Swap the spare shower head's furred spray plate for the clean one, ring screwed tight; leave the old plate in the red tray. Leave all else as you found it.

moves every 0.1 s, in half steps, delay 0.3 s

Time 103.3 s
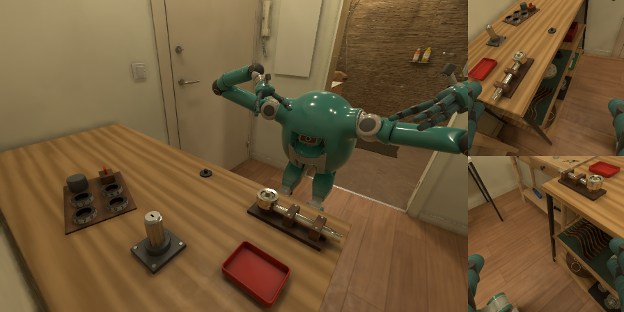C527 R544558471525557422404505472126t500425646i512574647m488574647e485553569 L616539383419557511528522594126t500575645i512426647m488426647e701564404

hold
B503501498
B512504493
B525509487
B536513481
B546516476
B553518471
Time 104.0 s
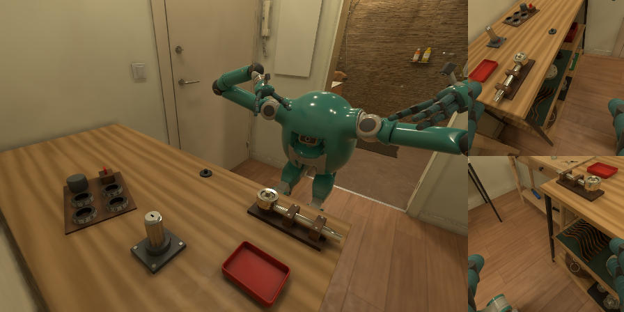C527 R543558470524557421404504474126t500425646i512574647m488574647e484553568 L613539380419557512529522593126t500575645i512426647m488426647e699564401

B557519469
B558519468
B558519469
B555518470
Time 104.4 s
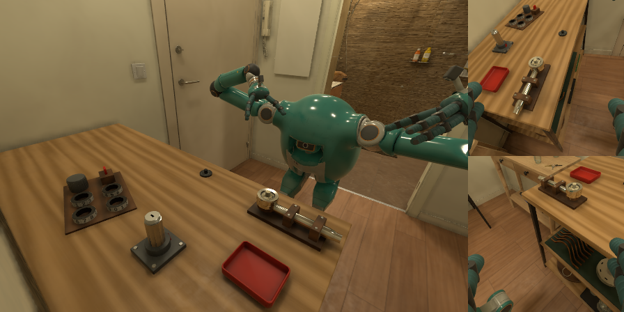C527 R532558454518557420402505481126t500425646i512574647m488574647e482553558 L595539359420557518536522591126t500575645i512426647m488426647e684564376

B549516474
B540514478
B530511483
B519507489
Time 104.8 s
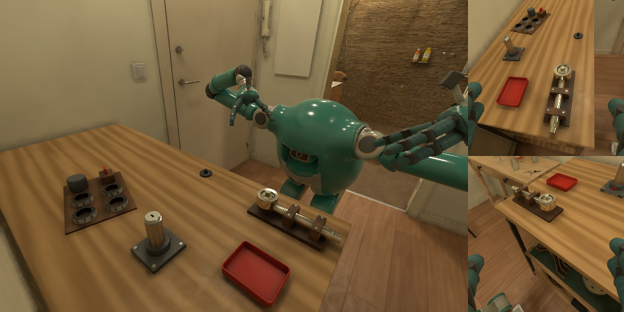C527 R517559436510557419401505491126t500425646i512574647m488574647e478553546 L571540336422557526545521587126t500575645i512426647m488426647e661564345

hold
hold
hold
hold
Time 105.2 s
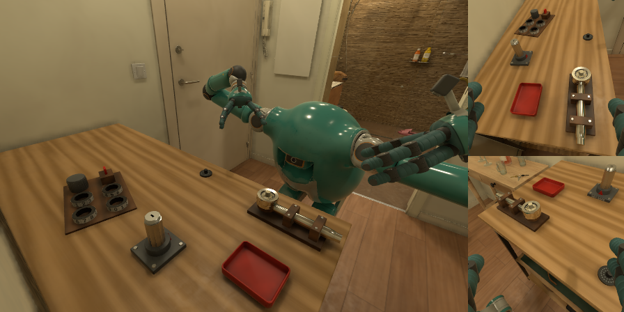C527 R510559429507557418400505495126t500425646i512574647m488574647e475553539 L559540326424557530549521585126t500575645i512426647m488426647e647564328

hold
hold
hold
Rt500504500i500496500m500496500 L487514510490502490500t500496500i500504500m500504500
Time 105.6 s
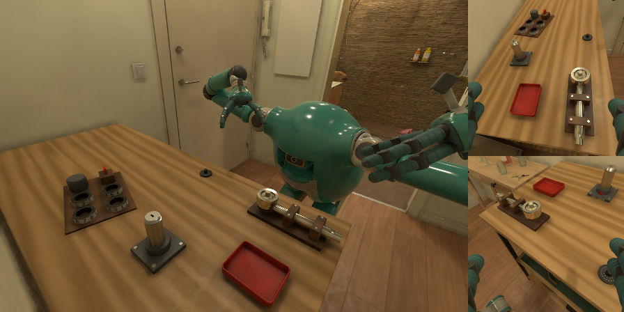C527 R510558430507557418400505495126t500425646i512574647m488574647e475553539 L560539327423557529549522585126t500575645i512426647m488426647e647564328

Rt500512500i500488500m500488500 L472530516481504479500t500488500i500512500m500512500
L475530517479504479500t500488500i500512500m500512500e509438518
Rt500510499i500490499m500490499 L484528512481502482500t500490500i500511500m500511500e494468505
Rt500507499i500490499m500490499 L489528506481500482500t500493500i500511500m500511500
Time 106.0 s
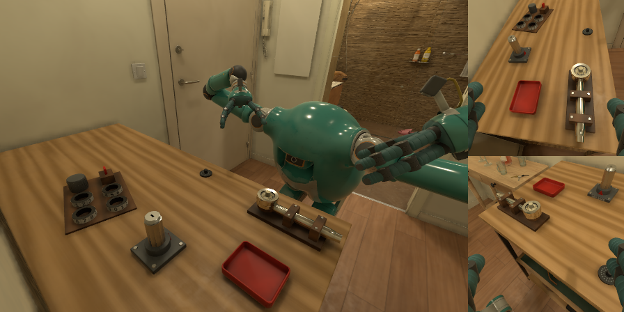C527 R510558429507557418400505495126t500428646i512571647m488571647e475553539 L558542328427563527551523583126t500573646i512429647m488429647e647562329

Rt500506500i500489500m500489500 L491528505477500480500t500494500i500511500m500511500
Rt500506500i500488500m500488500 L494528505476500478500t500495500i500511500m500511500e462500484
Rt500506500i500487500m500487500 L500528500476498478500t500494500i500511500m500511500e469496489
Rt500507500i500489500m500489500 L508524497474496480500t500493500i500511500m500511500
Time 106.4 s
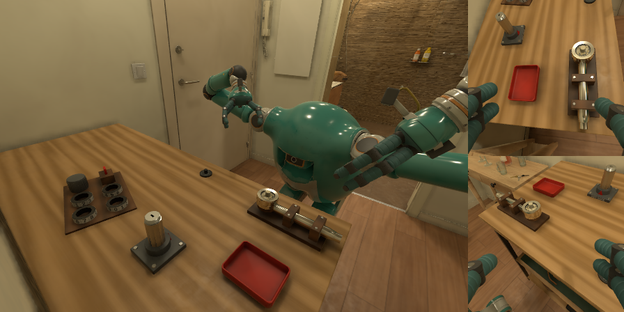C527 R510558429507557418400505495098t500441645i512556646m488556646e475553539 L555549330438577517556527578099t500559646i512444647m488444647e646554330

Rt500508500i500495500m500495500 L511524494474496480500t500492500i500511500m500511500
Rt500509500i500497500m500497500 L515522491474496480500t500491500i500512500m500512500
Rt500509500 L520520490474496480500t500491500i500512500m500512500
Rt500503500i500493500m500493500 L524518489474494482500t500491500i500512500m500512500e505484506
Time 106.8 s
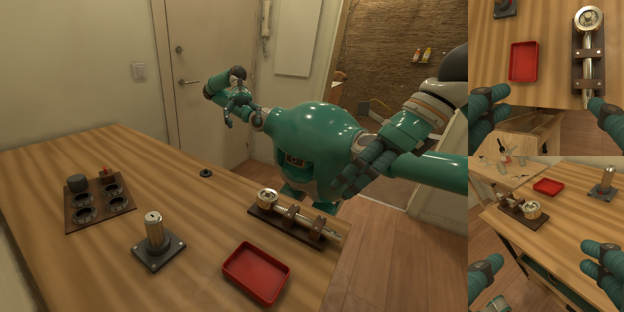C527 R510558430507557418400505495077t500448645i512543646m488543646e475553539 L555555330451587501560533573078t500552646i512457647m488457647e639554327

Ri500499500m500499500 L527516486474494482500t500491500i500512500m500512500e516480511
Rt500504500i500497500m500497500 L532514483474494482500t500489500i500512500m500512500e517486509
Rt500503500i500502500m500502500 L534514482472494484500t500488500i500506500m500506500
L527510486479494489500t500487500i500505500m500505500
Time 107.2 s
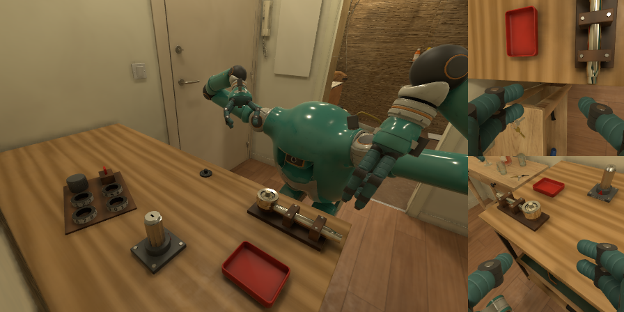C527 R510558430507557418400505495066t500456646i512539647m488539647e475553539 L560559327465592481562538568054t500542646i512471647m488471647e638552327

L512504496491498495500t500487499
Lt500493498i500507498m500507498
Lt500496500i500501500m500501500
L500500500t500495499i500504499m500504499
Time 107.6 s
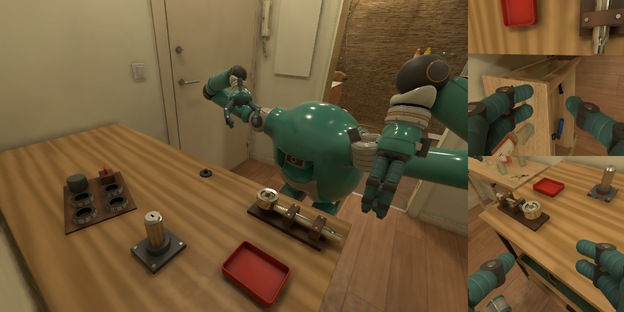C527 R510558430507557418400505495064t500458646i512539647m488539647e475553539 L567562324475590464564543564031t500527646i512479647m488479647e641550329

Lt500498501i500498501m500498501
R497498500499500498500 Lt500499500i500498500m500498500
R490494500499502496500
R484488499497504492500
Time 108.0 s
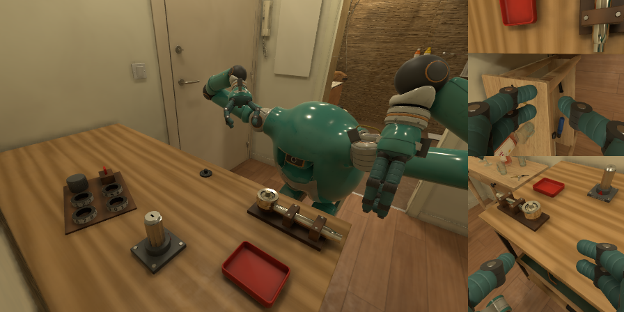C527 R510558430507557418400505495064t500458646i512540647m488540647e475553539 L567562324476590464564543564020t500520645i512483646m488483646e641550329

R479484499496506488500
R472482496496508485500e488522494
R466480496495508484500e483530488
R462478497494508479500e482536486
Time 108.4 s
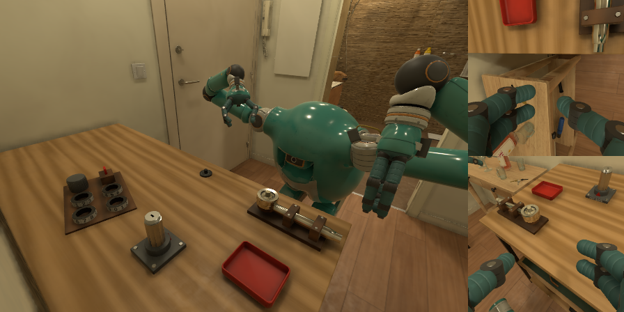C527 R508556429507555417400509497064t500458646i512540647m488540647e474555539 L567562324476590464564543564022t500520645i512481646m488481646e641550329

R459480496494508476500e479542483
R457480493495506474500e479540476
R456482489498504471500e476540473
R457486483500502470500e473540462
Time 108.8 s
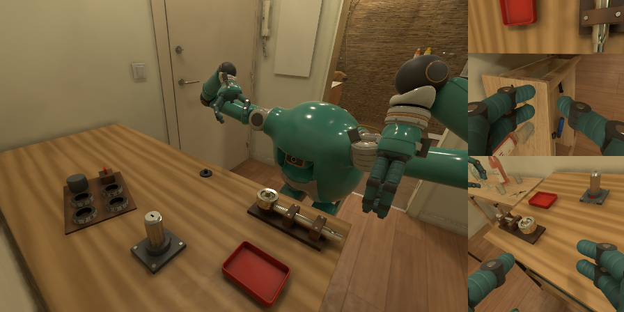C527 R500552428510551415403524502064t500458646i512540647m488540647e471561537 L567562324476590464564543564022t500520645i512481646m488481646e641550329

R459490476501502469500e469542450
R463496468503500468500e470538442
R469502460506496468500e472534434
R478504451508492468500e472528421
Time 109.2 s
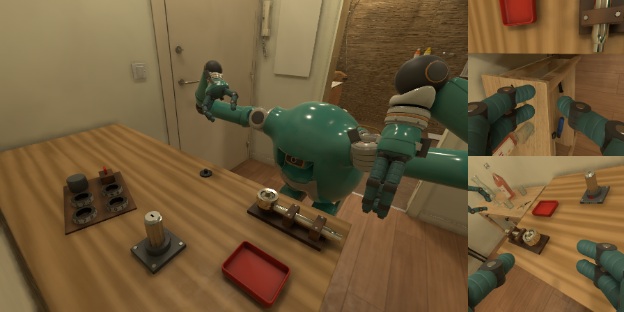C527 R491549425519547414411545504064t500458646i512540647m488540647e466570530 L567562324476590464564543564022t500520645i512481646m488481646e641550329

R489508443514488472500e473520410
R503512435518486474500e478506406
R517514427521486479500e483498399
R530516424525484483500
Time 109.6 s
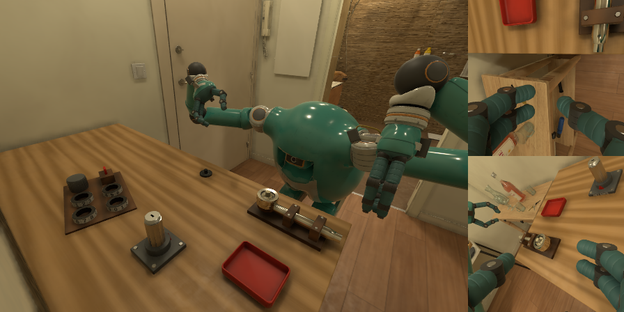C527 R486549416534545418424565504064t500458646i512540647m488540647e459578515 L567562324476590464564543564022t500520645i512481646m488481646e641550329

R543516421529482488500
R551518423531482494500
R561520425532484498500
R569520432534486504500e522448397
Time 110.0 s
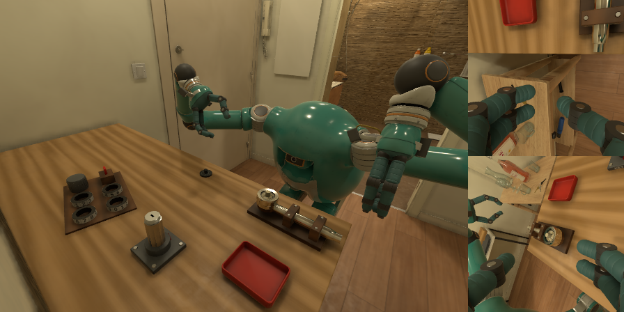C527 R491553399552553432434575508064t500458646i512540647m488540647e455578492 L567562324476590464564543564022t500520645i512481646m488481646e641550329

R571520438534486512500e529434407
R571522445533488517500e537432411
R567524453531492521500e542436417
R562520460530496525500e549434429
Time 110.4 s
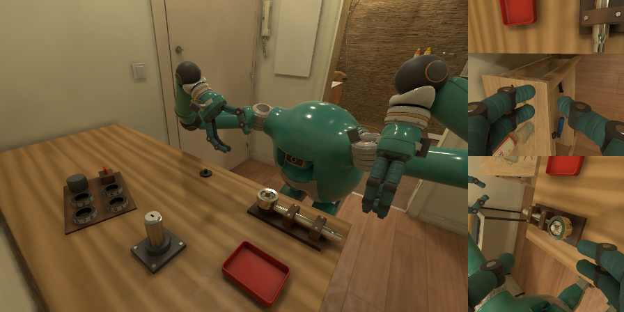C527 R506558384558568455431571518064t500458646i512540647m488540647e458569468 L567562324476590464564543564022t500520645i512481646m488481646e641550329

R553520467528500529500e554434436
R548516473526500530500e559436442
R540514477523502530500e559442452
R531512481518504529500e556446462
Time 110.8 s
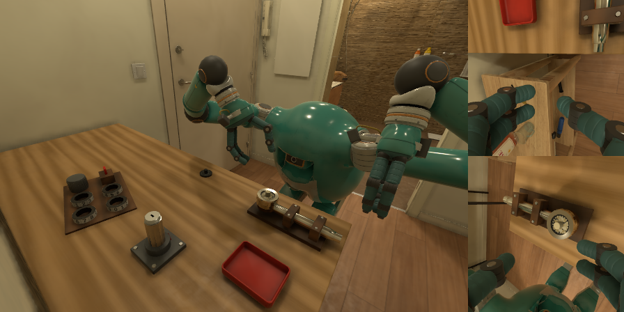C527 R520563375547585477419552529064t500458646i512540647m488540647e468554450 L567562324476590464564543564022t500520645i512481646m488481646e641550329

R523508487515506529500e554448471
R518504491514508527500e552454475
R514502492511506524500e547462479
R510500493507506522500e541468484
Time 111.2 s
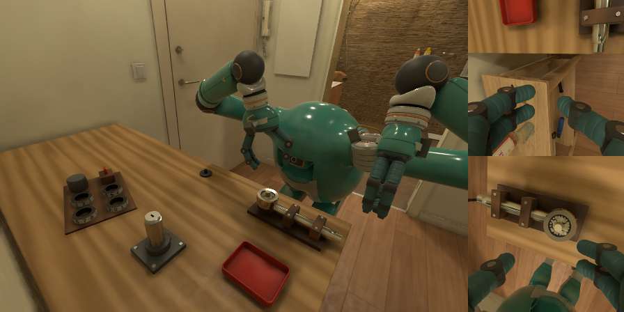C527 R527566370525597492411526537064t500458646i512540647m488540647e481541438 L567562324476590464564543564022t500520645i512481646m488481646e641550329

R506498495505506519500e533476490
R505496496504504515500e528480494
R503498498502504509500
R502500499501502504500
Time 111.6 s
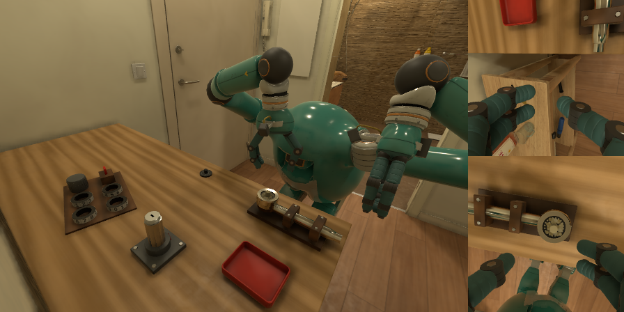C527 R529567369506600498410506543064t500458646i512540647m488540647e491532434 L567562324476590464564543564022t500520645i512481646m488481646e641550329

hold
hold
R496522498
R492542496500502500500
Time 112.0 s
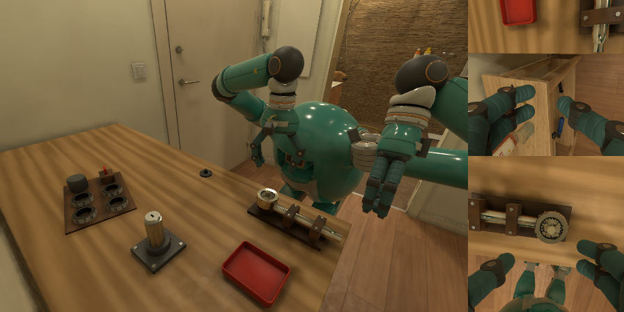C527 R530566369500600500411500545064t500458646i512540647m488540647e495529432 L567562324476590464564543564022t500520645i512481646m488481646e641550329

R490552497
R490552497500502500500
R490550497
R493550498500502500500e486518501
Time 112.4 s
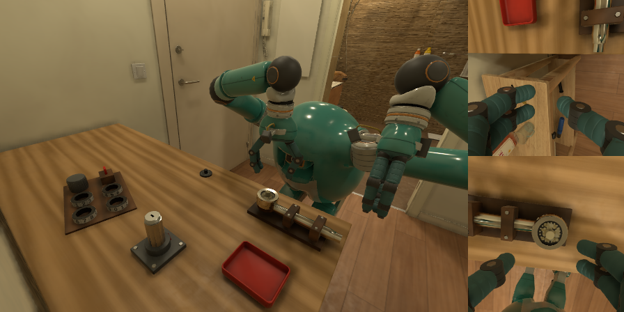C527 R528572368500600500411500546064t500458646i512540647m488540647e494532432 L567562324476590464564543564022t500520645i512481646m488481646e641550329

R493548498
R496544498
R497536500t500504500i500497500m500497500
R498524501t500502500i500498500m500498500
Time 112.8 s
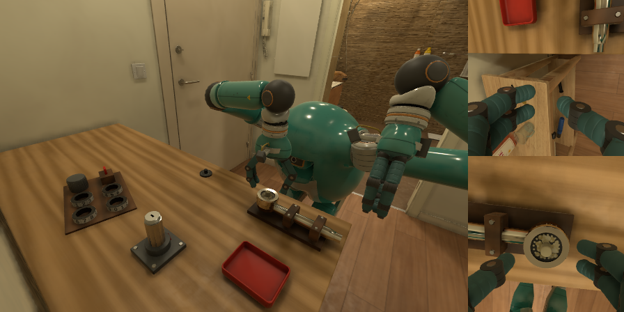C527 R527584368500600500412500547064t500458646i512540647m488540647e490537432 L567562324476590464564543564022t500520645i512481646m488481646e641550329

R500512500t500505500i500496500m500496500
Rt500501500i500499500m500499500
hold
Ri500496500m500496500
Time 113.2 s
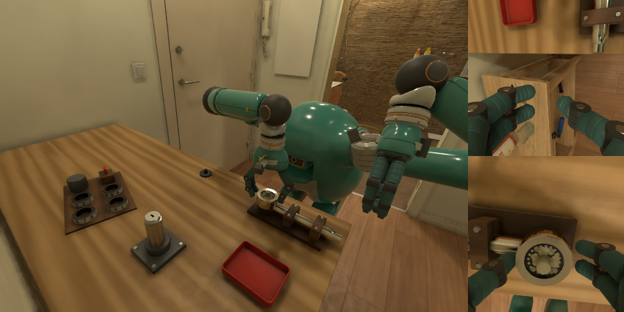C527 R526590368500600500412500547061t500460646i512538647m488538647e488540432 L567562324476590464564543564022t500520645i512481646m488481646e641550329

Ri500495500m500495500
Ri500495500m500495500
Ri500495500m500495500
Rt500506499i500496499m500496499
Rt500518496i500489497m500488497
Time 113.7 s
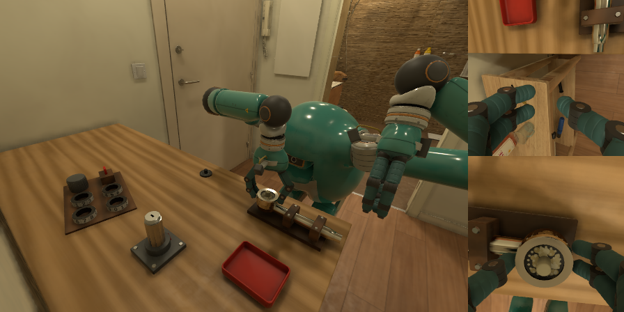C527 R526591368500600500412500547056t500460646i512534647m488534647e487541432 L567562324476590464564543564022t500520645i512481646m488481646e641550329

Rt500529492i500481495m500480495
Rt500531491i500480494m500479494
Rt500531491i500478494m500477494
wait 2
R500498500500454500500
R500498500500408500500t500529492i500479495m500478494
R498498501498392501500e496512498
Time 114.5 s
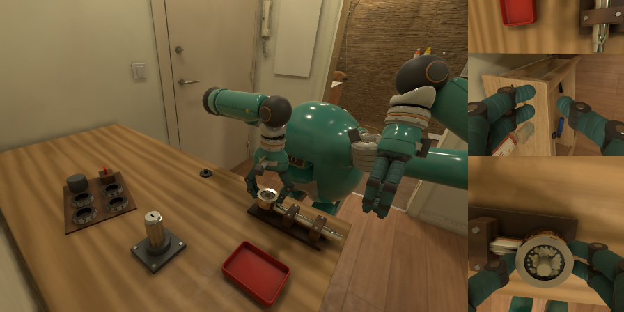C527 R526591368500600500412500547051t500463645i512531646m488532646e488541432 L567562324476590464564543564022t500520645i512481646m488481646e641550329

R498498501498392501500
R497498502498392501500
R497498502500390500500e496514498
R497498502500390500500
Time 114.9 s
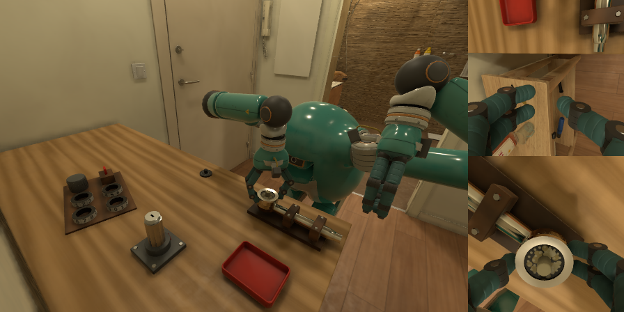C527 R527591367500600500401500484051t500463645i512531646m488532646e487543431 L567562324476590464564543564022t500520645i512481646m488481646e641550329

R494498502498390501500t500528493i500480495m500479495
R494498502498392501500e497508500
R494498502500392503500
R491498502498392501500t500527493
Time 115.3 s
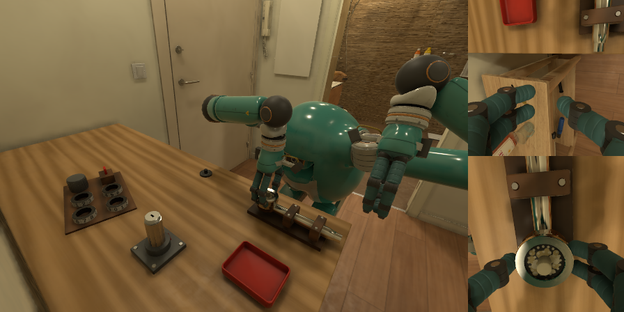C527 R527591367501600500446500416051t500463645i512531646m488532646e487547430 L567562324476590464564543564022t500520645i512481646m488481646e641550329

R491498502498392501500e496494505
R493498500497392502500e498486507
R492498499497392502500
R492498499498390501500e499506498
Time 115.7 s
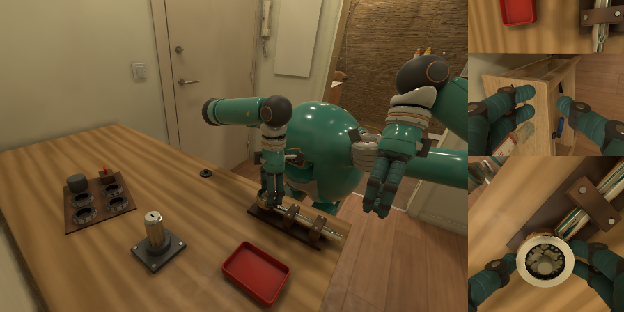C527 R527591368501600500526500403051t500464645i512532647m488532647e487550429 L567562324476590464564543564022t500520645i512481646m488481646e641550329

R490498497498392501500t500525494i500479494e500492503
R492498496498394501500e499490506
R492498496498392501500e500496503
R493498498497392500500t500523494e497506500
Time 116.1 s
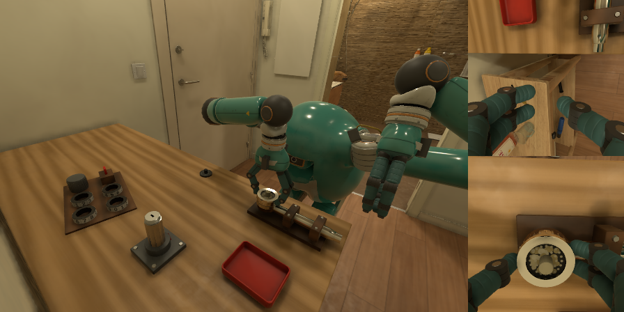C527 R527590368500600501589500454051t500464645i512532647m488533647e487549429 L567562324476590464564543564022t500520645i512481646m488481646e641550329

R495498496497392500500t500522494e499504498
R495498496498392501500e501488504
R495498496497394502500
R496498498497392500500e499504498
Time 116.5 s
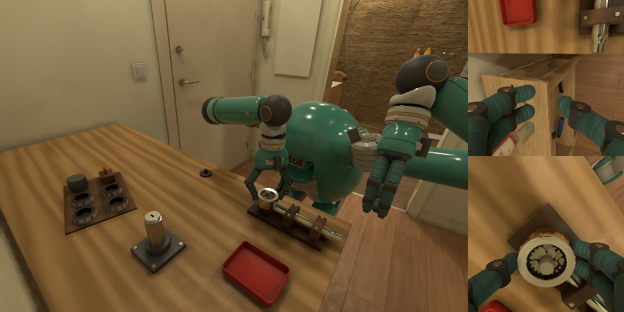C527 R527590368501600500594499534051t500465645i512533647m488534647e487548429 L567562324476590464564543564022t500520645i512481646m488481646e641550329

R496498498498390501500
R496498498498390501500
R496498498498398501500e499510498
R496500498498438501500
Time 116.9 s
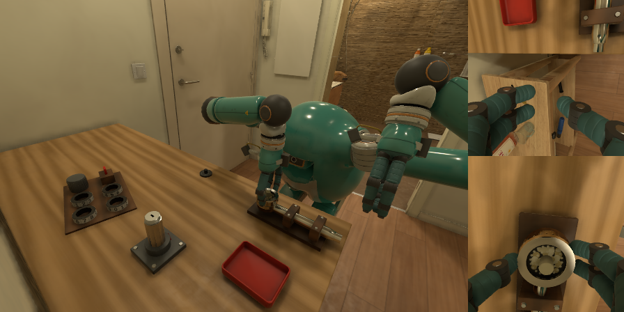C527 R527590368500600500539499592051t500465645i512532647m488534647e486548429 L567562324476590464564543564022t500520645i512481646m488481646e641550329

R497498500498478501500
Rt500524494
hold
Rt500519496i500484496m500483496
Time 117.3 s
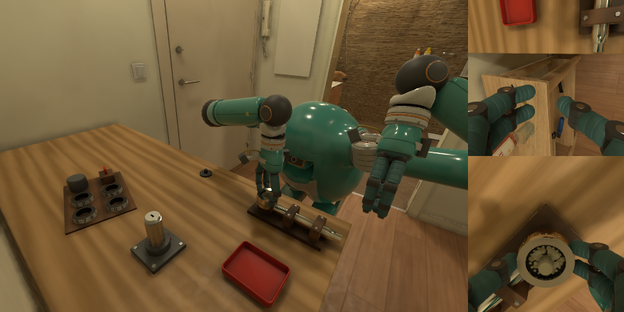C527 R527590368500600500480500598051t500464645i512532646m488533647e487550429 L567562324476590464564543564022t500520645i512481646m488481646e641550329

R496500498t500507499i500495499m500494499
Rt500499500i500501500m500501500
Rt500498500i500502500m500502500
Rt500497500i500503500m500503500
Rt500496500i500504500m500504500
R500500500t500496500i500506500m500505500
Rt500499500
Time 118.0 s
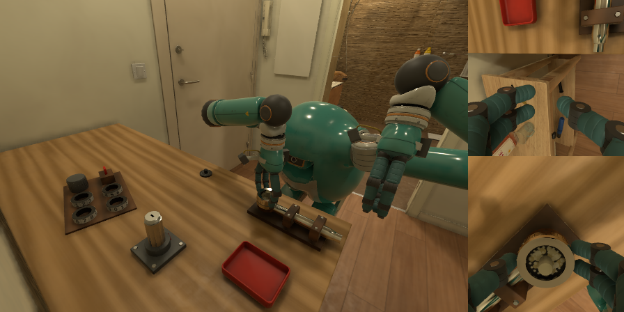C527 R526590368500600500479500598056t500462645i512534647m488535647e487550429 L567562324476590464564543564022t500520645i512481646m488481646e641550329

Rm500502500
hold
R500500500500508500500
R500500500500546500500e499486506
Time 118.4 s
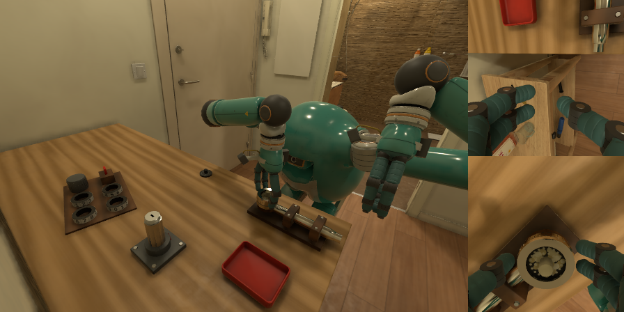C527 R526590368500600500480500598064t500458645i512539647m488540647e486550429 L567562324476590464564543564022t500520645i512481646m488481646e641550329

R500500500502588499500e501466512
R500500500502606499500
R502500499502608499500e502480509
R502500499502610499500
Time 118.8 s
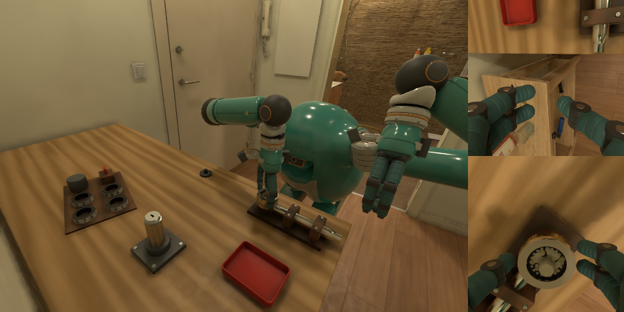C527 R526590368500600500504500600064t500459645i512540647m488540647e486549429 L567562324476590464564543564022t500520645i512481646m488481646e641550329

R500500500500610500500
R500500500500608500500e500484507
R500500500500610497500
R500500500502610499500e505480506
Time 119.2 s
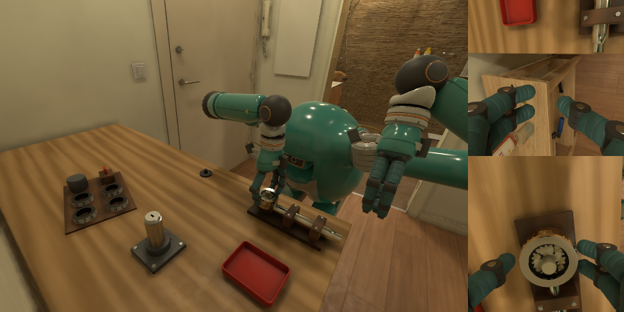C527 R526590368500600500576500564064t500459645i512540646m488540647e487544431 L567562324476590464564543564022t500520645i512481646m488481646e641550329

R500500500502608499500
R500498500502608499500
R500500500502610499500
R500500500500608500500
